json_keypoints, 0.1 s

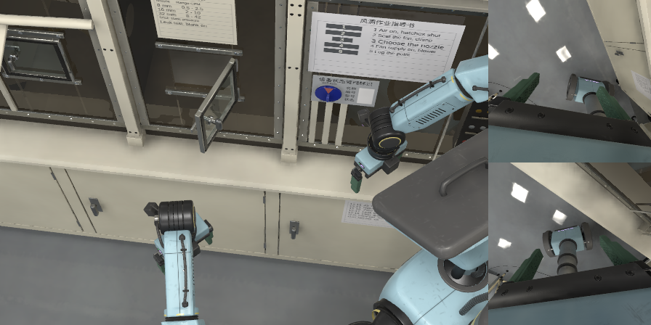R 343 -97 1019, 0 0 -100, 0 -100 0, 110. L 460 359 986, 0 0 -100, 0 -100 0, 110. Camera -173 618 2707, 38 -26 -89, -60 -80 -3
{"right": {"points": [342.8, -97.5, 1139.4, 342.9, -32.4, 1019.4, 342.9, -162.4, 1019.4]}, "left": {"points": [459.9, 359.2, 1105.9, 459.9, 294.2, 986.0, 459.8, 424.2, 985.9]}}

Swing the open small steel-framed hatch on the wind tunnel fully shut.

{"right": {"points": [342.8, -97.5, 1120.4, 342.8, -32.4, 1000.4, 342.9, -162.4, 1000.4]}, "left": {"points": [459.9, 359.2, 1086.9, 459.9, 294.2, 966.9, 459.8, 424.2, 966.9]}}
